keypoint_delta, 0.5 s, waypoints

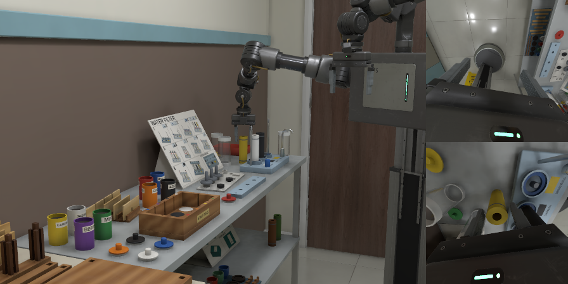R 145 412 2455, 0 100 0, 99 0 -10, 56. L 438 120 1660, 0 100 0, -79 0 62, 110. Base. Camera 528, 0 17 99, 100 0 0

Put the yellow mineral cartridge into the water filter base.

R500499500527500498475500503 L500500500 B500500500
